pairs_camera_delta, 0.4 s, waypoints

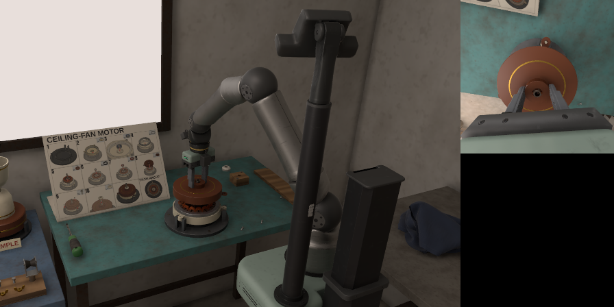R -113 98 1696, -6 91 40, 72 -24 65, 48. Camera 1748, 6 -91 -41

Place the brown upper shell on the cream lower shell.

position x=-1 y=+28 z=+13 grip=-10
